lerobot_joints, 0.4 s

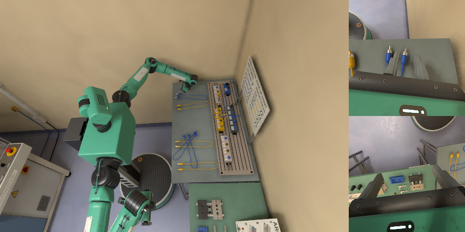R joints 98 90 -62 139 118 -112 54, 299 -385 373, 0 0 -100, 0 100 0, 110. L joints 79 69 -107 77 89 -104 -4, 427 618 54, -64 15 -75, 22 98 1, 32. Torso joints 709. Base. Camera 527 -484 1298, -10 55 -83, 99 0 -12
{"right_j1.pos": 97.9, "right_j2.pos": 90.4, "right_j3.pos": -62.1, "right_j4.pos": 138.9, "right_j5.pos": 118.4, "right_j6.pos": -112.4, "right_j7.pos": 54.2, "right_grip.pos": 100, "left_j1.pos": 79.4, "left_j2.pos": 68.5, "left_j3.pos": -107.5, "left_j4.pos": 77.1, "left_j5.pos": 89.4, "left_j6.pos": -103.6, "left_j7.pos": -3.5, "left_grip.pos": 29, "t1.pos": 709.1, "forward.pos": 0.0, "left.pos": 0.0, "turn_left.pos": 0.0}

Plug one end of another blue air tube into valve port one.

{"right_j1.pos": 97.9, "right_j2.pos": 90.5, "right_j3.pos": -62.1, "right_j4.pos": 138.9, "right_j5.pos": 118.4, "right_j6.pos": -112.4, "right_j7.pos": 54.2, "right_grip.pos": 100, "left_j1.pos": 78.5, "left_j2.pos": 68.2, "left_j3.pos": -107.6, "left_j4.pos": 76.5, "left_j5.pos": 89.0, "left_j6.pos": -102.8, "left_j7.pos": -3.9, "left_grip.pos": 29, "t1.pos": 709.2, "forward.pos": 0.0, "left.pos": -0.1, "turn_left.pos": 0.0}
